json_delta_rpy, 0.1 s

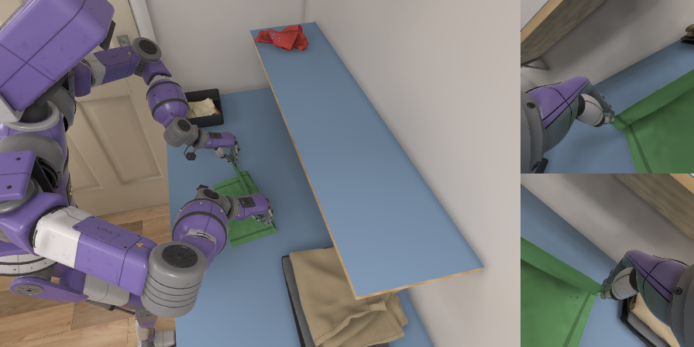R 520 -84 857, 25 5 -97, 95 17 26, 0, tips 13 39 126, 21 50 126, 4 49 126, -13 47 122. L 480 157 861, 26 -2 -97, -95 -17 -25, 0, tips 16 -41 125, 22 -52 126, 4 -48 127, -13 -47 122. Base. Camera 416 -625 1700, 13 64 -76, 97 -23 -3

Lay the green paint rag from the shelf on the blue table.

{"right": {"position": {"x": -4.7, "y": -0.8, "z": -5.0}, "rotation": {"roll": 0.2, "pitch": -1.0, "yaw": -0.2}}, "left": {"position": {"x": -5.5, "y": -0.8, "z": -5.8}, "rotation": {"roll": 0.4, "pitch": -0.7, "yaw": 0.2}}}
